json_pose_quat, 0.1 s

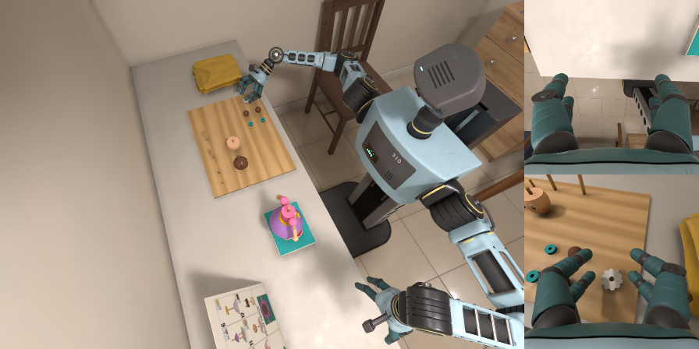R 382 -607 54, 80 18 -57, 23 -97 0, 49, tips 19 -33 131, 19 33 131, -19 33 131, -19 -33 131. L 377 361 211, 0 0 -100, 0 -100 0, 112, tips 19 66 131, 19 -66 131, -19 -66 131, -19 66 131. Base. Camera 635 244 945, -16 -43 -89, -92 39 -2
{"right": {"position": [0.382, -0.607, 0.054], "rotation": [0.052, -0.881, -0.101, -0.460], "gripper": 0.049, "thumb": [0.019, -0.033, 0.131], "index": [0.019, 0.033, 0.131], "middle": [-0.019, 0.033, 0.131], "ring": [-0.019, -0.033, 0.131]}, "left": {"position": [0.377, 0.361, 0.211], "rotation": [0.001, -1.000, 0.000, 0.001], "gripper": 0.112, "thumb": [0.019, 0.066, 0.131], "index": [0.019, -0.066, 0.131], "middle": [-0.019, -0.066, 0.131], "ring": [-0.019, 0.066, 0.131]}, "base": [0.000, 0.000, 0.000]}

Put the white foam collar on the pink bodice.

{"right": {"position": [0.382, -0.606, 0.044], "rotation": [0.052, -0.881, -0.102, -0.459], "gripper": 0.050}, "left": {"position": [0.377, 0.360, 0.211], "rotation": [0.000, -1.000, 0.000, 0.001]}}
